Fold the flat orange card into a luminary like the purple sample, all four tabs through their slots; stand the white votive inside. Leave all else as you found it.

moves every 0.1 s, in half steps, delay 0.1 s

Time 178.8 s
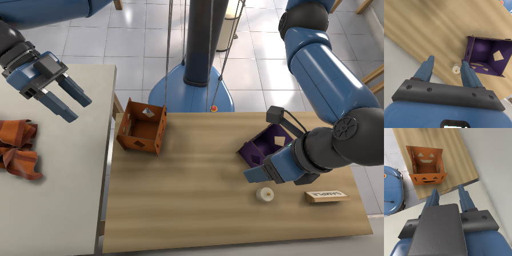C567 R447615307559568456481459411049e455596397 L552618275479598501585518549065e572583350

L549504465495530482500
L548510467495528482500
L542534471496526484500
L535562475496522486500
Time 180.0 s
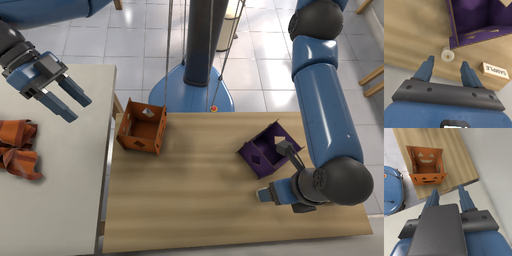C567 R446615307559568456481459411049e455596397 L568639264500600500598500518065e574577344

L496552505500500500497
L498554506
L499540504
L499522502
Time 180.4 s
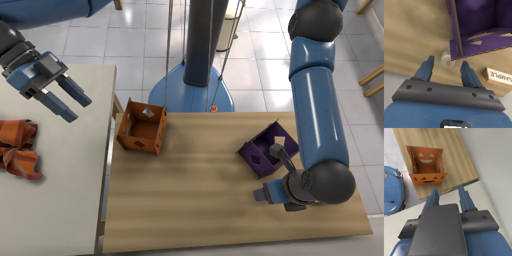C567 R447615307559568456481459411049e455596397 L567648265500600500598500518065e573577343

hold
L500498500500500500497
hold
L500498500500500500497
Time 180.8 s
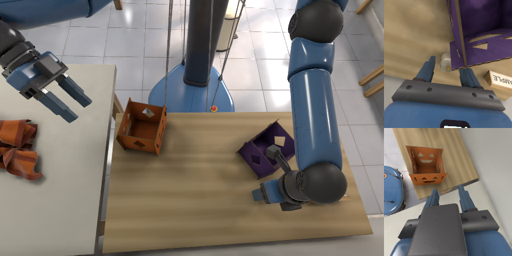C567 R447615307559568456481459411049e455596397 L567651265500600500598500518059e573577343

hold
L500500500500500500497
hold
L500498500500500500497
